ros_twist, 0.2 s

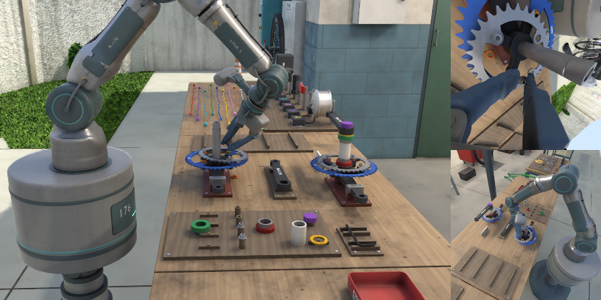R 415 186 94, -56 24 -80, -73 30 61, 13. Base. Camera 756 -1114 513, -25 92 -32, 97 26 0

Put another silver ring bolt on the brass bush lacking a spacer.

twist: {linear: {x: 0.001, y: 0.001, z: -0.007}, angular: {x: 0.00, y: 0.00, z: 0.00}}
gripper: {position: 0.009}
cmd_vel: {linear: {x: 0.000, y: 0.000}, angular: {z: 0.00}}
